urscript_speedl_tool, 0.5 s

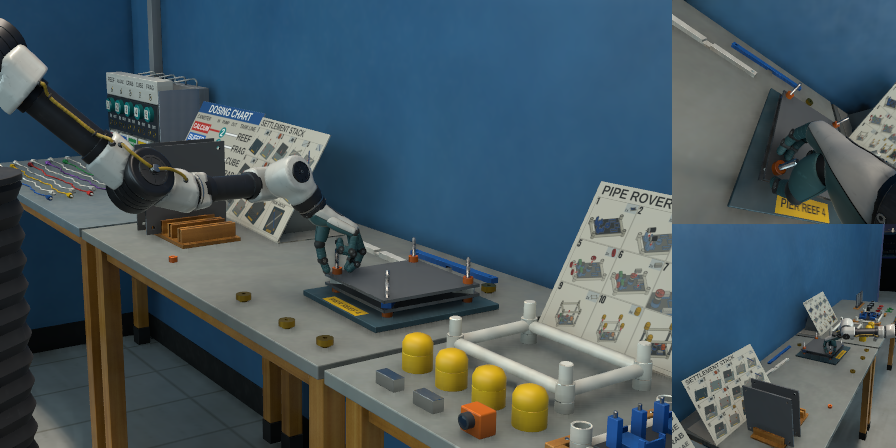R 4 547 2013, 0 100 0, 95 0 31, 32, tips 15 23 125, 24 70 126, 6 70 125, -10 41 63, -22 40 56. Base. Camera 615, 0 22 98, 100 0 0

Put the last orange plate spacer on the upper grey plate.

speedl(in_tool([0.084, -0.031, -0.127, 0.02, 0.00, -0.33]), a=5)
rq_move(160)
set_thumb([0.000, -0.004, 0.000])
set_index([0.000, 0.003, 0.001])
set_middle([0.000, 0.006, 0.002])
set_ring([0.000, 0.000, 0.004])
set_little([0.001, 0.000, 0.004])
set_base([0.000, 0.000, 0.000])
